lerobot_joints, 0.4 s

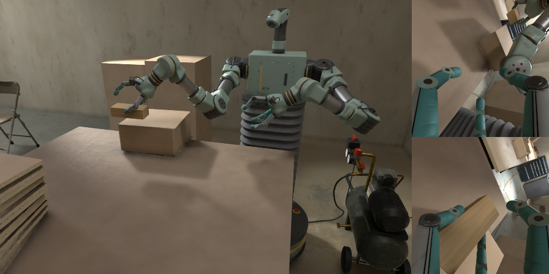R joints 68 0 31 84 77 113 -135, 575 -551 232, 17 -74 -65, -83 -46 31, 79, tips 0 -42 148, 53 31 147, -33 23 149. L joints 64 29 -54 115 -114 73 -30, 459 -60 182, 7 -85 -53, 4 -53 85, 78, tips 0 47 147, 41 -23 147, -41 -24 147. Torso joints 362. Camera 1561 85 570, -88 -27 -39, -29 96 -1
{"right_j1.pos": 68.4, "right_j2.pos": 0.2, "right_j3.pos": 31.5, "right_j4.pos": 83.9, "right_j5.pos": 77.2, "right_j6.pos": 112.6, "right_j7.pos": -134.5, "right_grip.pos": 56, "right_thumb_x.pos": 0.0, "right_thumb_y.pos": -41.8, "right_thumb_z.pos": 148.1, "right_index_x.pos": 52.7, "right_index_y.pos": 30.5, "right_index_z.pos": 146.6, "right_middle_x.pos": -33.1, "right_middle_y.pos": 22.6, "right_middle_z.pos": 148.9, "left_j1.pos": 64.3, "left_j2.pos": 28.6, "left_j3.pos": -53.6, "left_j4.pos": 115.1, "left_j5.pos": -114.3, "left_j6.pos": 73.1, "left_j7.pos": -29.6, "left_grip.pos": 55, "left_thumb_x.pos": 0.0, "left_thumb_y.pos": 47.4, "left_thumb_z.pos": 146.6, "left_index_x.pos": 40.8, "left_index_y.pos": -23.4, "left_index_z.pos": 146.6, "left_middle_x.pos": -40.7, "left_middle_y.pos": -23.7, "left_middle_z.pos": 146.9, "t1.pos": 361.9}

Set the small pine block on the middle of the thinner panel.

{"right_j1.pos": 64.0, "right_j2.pos": -8.8, "right_j3.pos": 35.4, "right_j4.pos": 108.8, "right_j5.pos": 70.1, "right_j6.pos": 115.1, "right_j7.pos": -153.1, "right_grip.pos": 45, "right_thumb_x.pos": 0.0, "right_thumb_y.pos": -36.2, "right_thumb_z.pos": 147.3, "right_index_x.pos": 52.9, "right_index_y.pos": 30.7, "right_index_z.pos": 146.6, "right_middle_x.pos": -26.0, "right_middle_y.pos": 14.8, "right_middle_z.pos": 147.2, "left_j1.pos": 64.4, "left_j2.pos": 28.6, "left_j3.pos": -53.5, "left_j4.pos": 115.0, "left_j5.pos": -114.3, "left_j6.pos": 73.1, "left_j7.pos": -29.6, "left_grip.pos": 55, "left_thumb_x.pos": 0.0, "left_thumb_y.pos": 47.3, "left_thumb_z.pos": 146.6, "left_index_x.pos": 41.1, "left_index_y.pos": -23.5, "left_index_z.pos": 146.6, "left_middle_x.pos": -41.1, "left_middle_y.pos": -24.2, "left_middle_z.pos": 146.9, "t1.pos": 361.0}
